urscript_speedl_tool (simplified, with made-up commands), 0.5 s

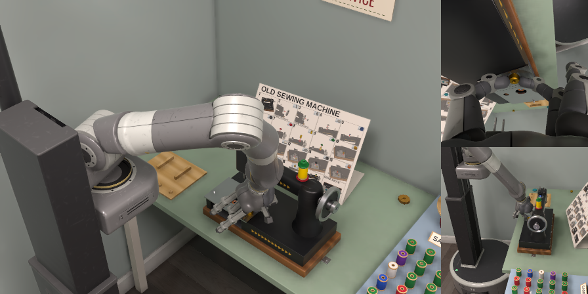R 61 1234 1236, -12 93 36, -94 0 -33, 15, tips 0 -21 157, 30 107 170, 0 18 159, -30 107 170. Base. Camera 1321, -1 62 79, 100 2 0

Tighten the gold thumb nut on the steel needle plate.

speedl(in_tool([0.000, -0.001, 0.002, 0.23, 0.01, 0.58]), a=5)
rq_move(254)
set_thumb([0.000, 0.000, 0.000])
set_index([0.000, -0.013, 0.007])
set_middle([0.000, 0.000, 0.000])
set_ring([0.000, -0.012, 0.008])
set_base([0.000, 0.000, 0.000])
